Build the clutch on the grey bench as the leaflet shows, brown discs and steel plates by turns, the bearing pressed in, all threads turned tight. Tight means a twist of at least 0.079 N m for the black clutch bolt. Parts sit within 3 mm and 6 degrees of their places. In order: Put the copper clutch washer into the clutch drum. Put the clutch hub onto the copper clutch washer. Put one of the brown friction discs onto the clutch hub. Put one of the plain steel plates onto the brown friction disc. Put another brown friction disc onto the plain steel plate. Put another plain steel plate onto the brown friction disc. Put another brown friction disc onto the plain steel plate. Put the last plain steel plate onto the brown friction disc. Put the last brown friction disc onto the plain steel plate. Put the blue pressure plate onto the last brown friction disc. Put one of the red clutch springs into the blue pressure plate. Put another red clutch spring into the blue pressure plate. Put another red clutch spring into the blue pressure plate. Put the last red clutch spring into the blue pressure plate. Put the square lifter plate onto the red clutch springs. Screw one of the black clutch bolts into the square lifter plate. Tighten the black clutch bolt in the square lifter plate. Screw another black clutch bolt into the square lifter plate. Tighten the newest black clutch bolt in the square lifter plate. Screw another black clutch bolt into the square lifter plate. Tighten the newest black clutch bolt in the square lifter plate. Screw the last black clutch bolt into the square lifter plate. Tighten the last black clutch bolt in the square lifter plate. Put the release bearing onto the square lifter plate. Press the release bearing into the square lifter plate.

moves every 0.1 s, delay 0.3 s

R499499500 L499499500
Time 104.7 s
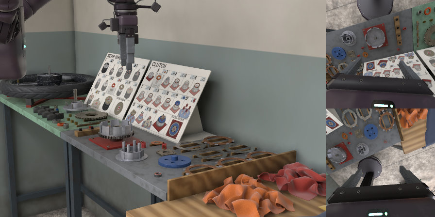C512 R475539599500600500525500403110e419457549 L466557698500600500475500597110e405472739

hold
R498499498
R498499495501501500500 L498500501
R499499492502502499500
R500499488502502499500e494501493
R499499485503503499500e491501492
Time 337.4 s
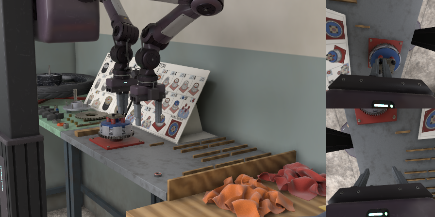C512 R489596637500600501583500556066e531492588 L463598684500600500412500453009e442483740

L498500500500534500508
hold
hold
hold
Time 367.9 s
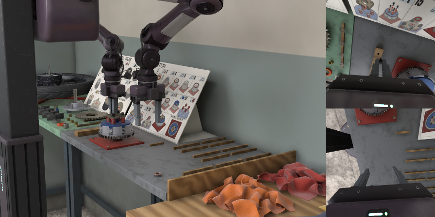C512 R489596638500600500583500556066e531492588 L450608725501600500574500433009e397495755

L498482477500451501500e508503499
L499483477500451500500
L499483476500451500500
L498483476500450500500
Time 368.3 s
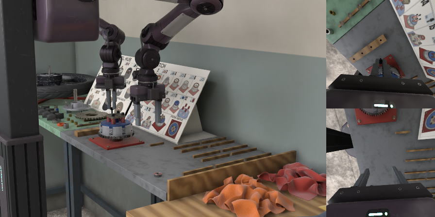C512 R489596638500600500583500556066e531492588 L449599714500600500600500499009e397495755

L499484476500450500500
L499485475500451500500e518504497
L499487474500451501500e525499497
L500491473500452500500e529496496
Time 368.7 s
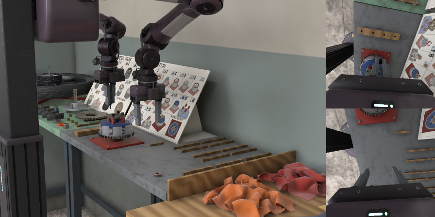C512 R489596638500600500583500556066e531492588 L449592704500600500573500568009e401497754

L500499474500461500500e531496494
L500505477499472500500e529494493
L500510485499484500500e521495494
L500513492500494500500
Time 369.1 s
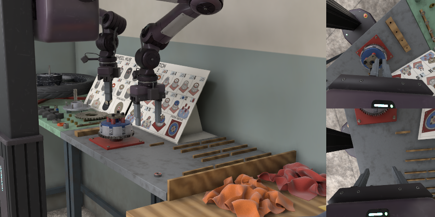C512 R489596638500600500583500556066e531492588 L449587693500600500510500599009e411497752

L499509497
hold
hold
hold
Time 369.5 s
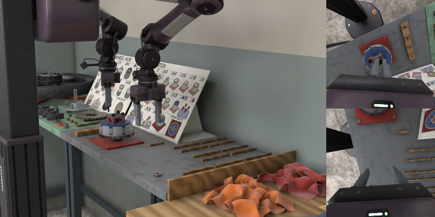C512 R489596638500600501583500556066e531492588 L450592687500600500490500599009e421496750

L499500499500499500500
L499501499500495500500
L499502499500491500500
L498503499500493500500
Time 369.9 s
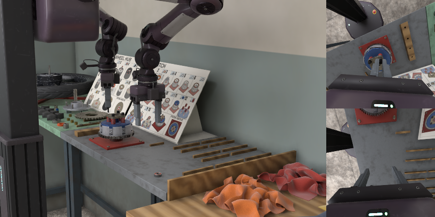C512 R489596638500600500583500556066e531492588 L449592687500600500490500599009e420497750

L498505499
L499505499
L499499499
hold
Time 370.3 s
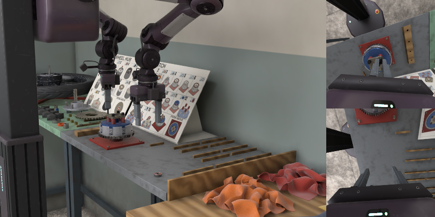C512 R489596638500600500583500556066e531492588 L449594687499600500480500598009e420498749

L500500500
hold
hold
hold
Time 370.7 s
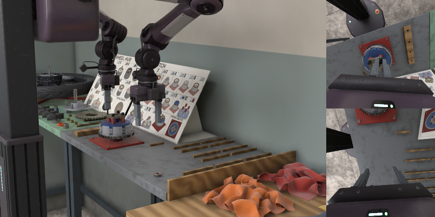C512 R489596638500600500583500555066e531492588 L449594687500600500481500598009e420499749

hold
L500496499
L500494499501499499500
L499495500
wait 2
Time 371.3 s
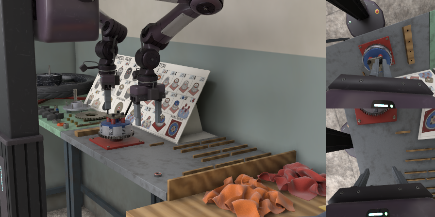C512 R489596638500600500583500556066e531492588 L449593687500600500480500598009e420498749

hold
L499501499
L499503498500501500500
L499505498
L499505499
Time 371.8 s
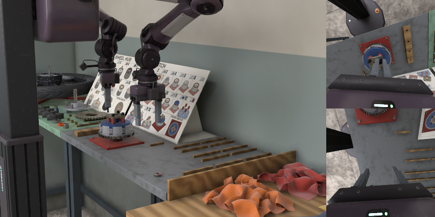C512 R489596638500600500583500556066e531492588 L449592687500600501480500598009e420498750

L499505500
L499506500499500500500
L499500500500500500500
hold
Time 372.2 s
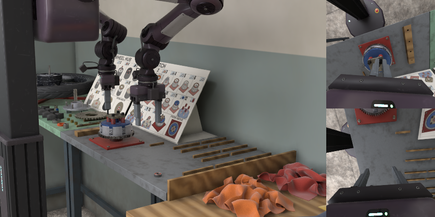C512 R489596638500600500583500556066e531492588 L449594687500600501481500598009e420499749

L500500499500500500500
hold
hold
hold
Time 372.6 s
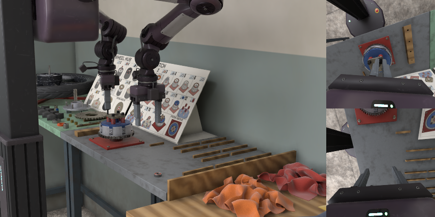C512 R489596638500600500583500555066e531492588 L449594687500600500481500598009e420499749

L499496499
L499493499
hold
L499498500
hold
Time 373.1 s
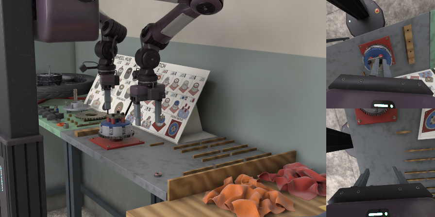C512 R489596638500600500583500556066e531492588 L449593687500600500481500598009e420499749

hold
hold
L500502499
L500505499
L499505500
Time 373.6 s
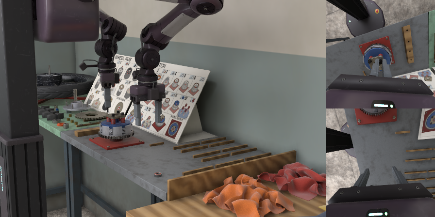C512 R489596638500600500583500556066e531492588 L449592687500600500481500598009e420498750

L499505500499500500500
L499505500
L498506499
L498506498
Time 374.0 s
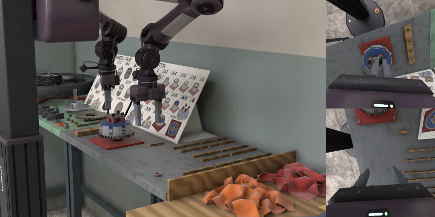C512 R489596638500600500583500555066e531492588 L449594687500600500481500598009e420499749

L498505498
L498505499500500501500
L499499499500500500500
L499496499500500500500
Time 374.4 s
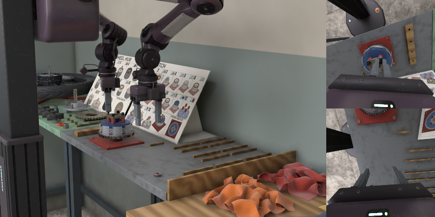C512 R489596638500600500583500555066e531492588 L450596687501600500481501598009e419500749

L498496499
hold
hold
hold
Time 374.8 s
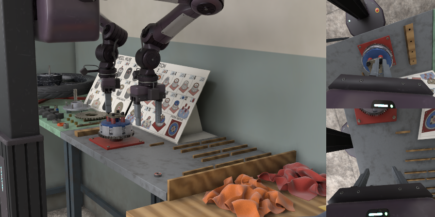C512 R489596638500600500583500556066e531492588 L450597687500600500481500598009e419501749

hold
L498500499500500501500
L498502499
L498503499
hold
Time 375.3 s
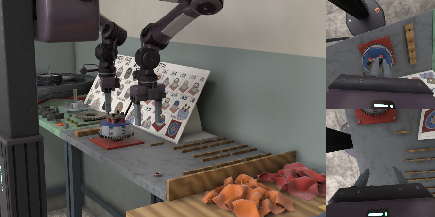C512 R489596638500600500583500555066e531492588 L449596687501600500481500598009e419500749

hold
hold
L498501499
L499501499
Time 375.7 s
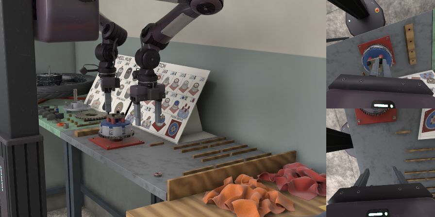C512 R489596638500600500583500556066e531492588 L450597687501600500481500598009e419501749

L499502499
L499502500
L498503500499500501500
hold
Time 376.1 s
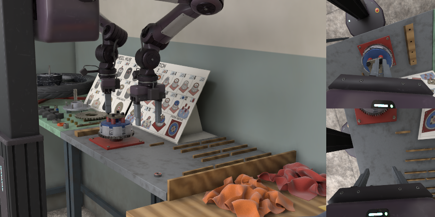C512 R489596638500600500583500556066e531492588 L450597687500600500481500598009e419501749

L499504500500500501500
L499503499
hold
L498502500
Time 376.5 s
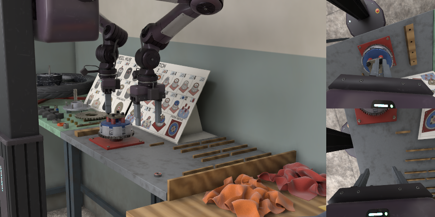C512 R489596637500600501583500555066e531492588 L450597687500600499481501598009e419501749

L499502499500500501500
hold
L498502499
hold
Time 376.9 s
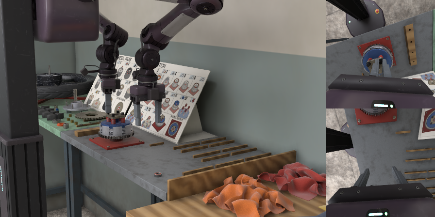C512 R489596638500600500583500555066e531492588 L450597687499600499481501598009e419501749

hold
L497502500
L498502501
L499502500
hold
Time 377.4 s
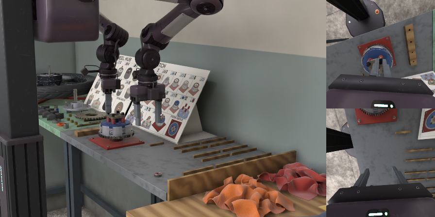C512 R489596638500600500583500556066e531492588 L450597687499600500481500598009e420501749

hold
L500503500
L500503499
L499502498
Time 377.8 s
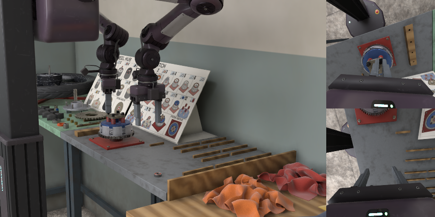C512 R489596638500600501583500556066e531492588 L450597687498600499481500598009e420501749

hold
L498502499
L498502498
L497502498
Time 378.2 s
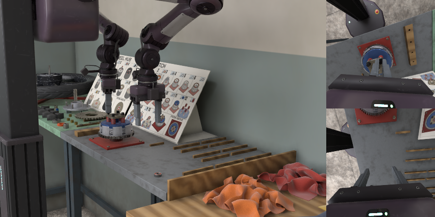C512 R489596638500600500583500556066e531492588 L450597687498600500481500598009e420501749

L497502499
L497502500
hold
hold
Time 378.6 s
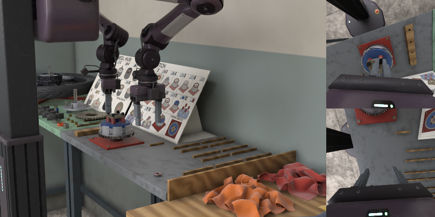C512 R489596638500600500583500556066e531492588 L450597687499600500481500598009e420501749

L498503501
L499503500
hold
L498502500
L498502499
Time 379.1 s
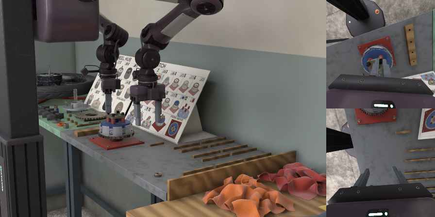C512 R489596637500600501583500556066e531492588 L450597687499600499481501598009e419501749

L499502499
L498503500
L498502499
hold
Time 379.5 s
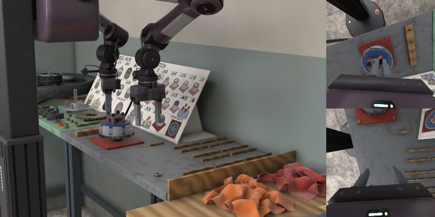C512 R489596638500600500583500556066e531492588 L450597687498600499481500598009e420501749

L498502500500502500500
hold
L498503499500499500500
L498503499500497501500
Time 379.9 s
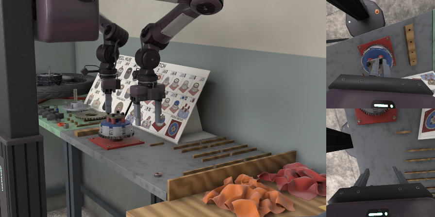C512 R489596638500600500583500556066e531492588 L450597687499600499481500598009e420501749

L498502500500497501500
L498502500500500500500
L498502500500503500500
L498503500500503501500
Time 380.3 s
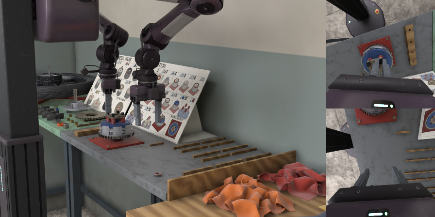C512 R489596638500600501583500556066e531492588 L450597687499600499480500598009e420501749

L498503500500500501500
L499502499500497500500
L499502500500497500500
L498502499
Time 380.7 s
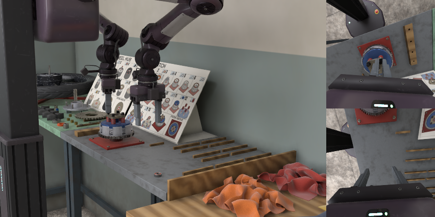C512 R489596638500600501583500556066e531492588 L450597687498600499482500598009e419501749

L499503499500502500500
L499502499500504500500
L498502499
L498502498500498500500
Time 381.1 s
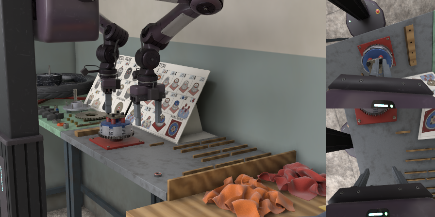C512 R489596638500600500583500556066e531492588 L450597687499600499480500598009e419502749

L498503498500496501500
L498502499
L497502499499501500500
L497502499499504500500
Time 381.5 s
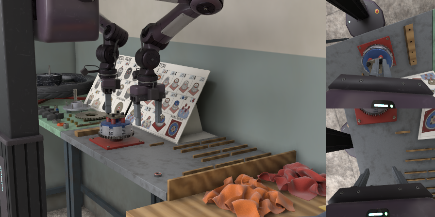C512 R489596638500600500583500556066e531492588 L450597687499600500480500598009e419502749

hold
L497503499500499501500
L497503500500496501500
hold
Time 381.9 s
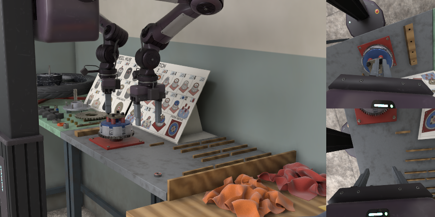C512 R489596638500600500583500556066e531492588 L450597687499600499483501598009e419502749

L498502500500500501500
L498502500500503501500
L498502500500503500500
L499503500500500500500
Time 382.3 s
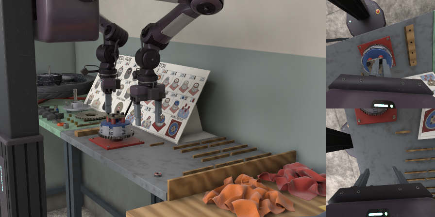C512 R489596637500600501583500556066e531492588 L450597687499600499479501598009e419502749

L499503499500497500500
L499502499500497500500
L499502499500500501500
L499502498500503501500
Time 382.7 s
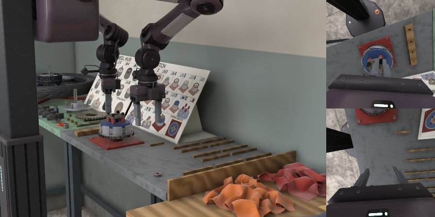C512 R489596638500600501583500556066e531492588 L450597687499600499481501598009e419502749

L499503498500503500500
L498502498
L498502498500497500500
L498502499500496500500
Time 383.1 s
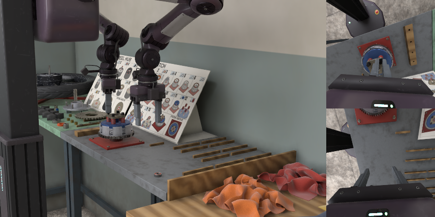C512 R489596638500600500583500556066e531492588 L450597687498600499482500598009e419502749

hold
L498502498499502500500
L498502499499504501500
hold
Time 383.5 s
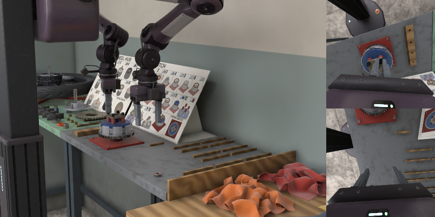C512 R489596638500600500583500556066e531492588 L450597687499600500479500598009e419502749

L498503498500498500500
L498502499500496500500
hold
L498502499500501501500
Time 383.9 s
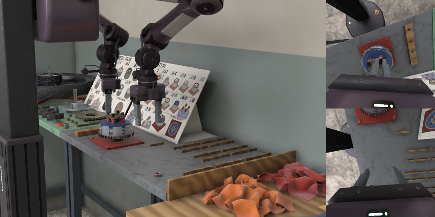C512 R489596638500600500583500556066e531492588 L450597687498600499482501598009e419502749

L498503499500503500500
L498503499500503500500
L499502499500500501500
L498502499500497501500
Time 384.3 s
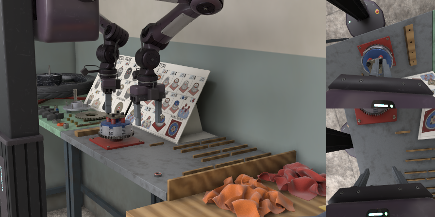C512 R489596638500600500583500555066e531492588 L450597687499600500481500598009e419502749

L498502498500497500500
L498502499499500500500
L498502499499503500500
L498502498500503500500
